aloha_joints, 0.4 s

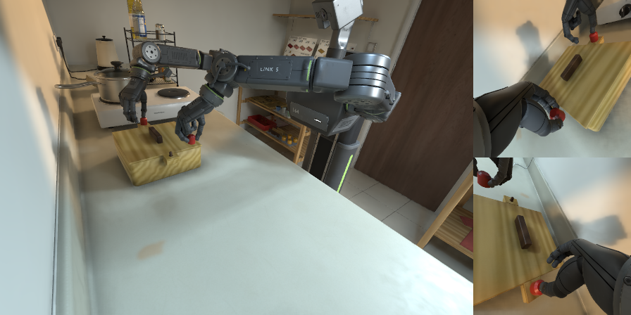R joints 99 22 -92 36 110 -65 -30, 714 -190 117, 0 -1 -100, 76 65 -1, 34, tips 11 16 104, 20 62 105, 6 62 106, -9 34 55, -18 33 50. L joints 113 19 -108 80 86 -58 50, 624 23 121, -1 0 -100, -96 26 1, 15, tips 13 -25 104, 20 -52 105, 6 -52 105, -8 -35 48, -18 -35 43. Torso joints 659. Base. Camera 838 552 403, -49 -70 -52, -84 54 7
[1.965, 0.339, -1.887, 1.392, 1.499, -1.010, 0.868, 0.18, 0.013, -0.025, 0.104, 0.020, -0.052, 0.105, 0.006, -0.052, 0.105, -0.008, -0.035, 0.048, -0.018, -0.035, 0.043, 1.725, 0.389, -1.597, 0.620, 1.925, -1.139, -0.522, 0.42, 0.011, 0.016, 0.104, 0.020, 0.062, 0.105, 0.006, 0.062, 0.106, -0.009, 0.034, 0.055, -0.018, 0.033, 0.050, 0.659, 0.000, 0.000, 0.000]

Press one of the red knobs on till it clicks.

[1.882, 0.204, -1.841, 0.966, 1.634, -1.003, 0.532, 0.01, 0.015, -0.041, 0.099, 0.018, -0.043, 0.102, 0.005, -0.045, 0.102, -0.008, -0.035, 0.048, -0.018, -0.035, 0.043, 1.705, 0.394, -1.592, 0.623, 1.929, -1.117, -0.531, 0.41, 0.016, 0.017, 0.105, 0.020, 0.062, 0.105, 0.006, 0.062, 0.106, -0.009, 0.034, 0.055, -0.018, 0.033, 0.050, 0.657, 0.000, 0.000, 0.000]
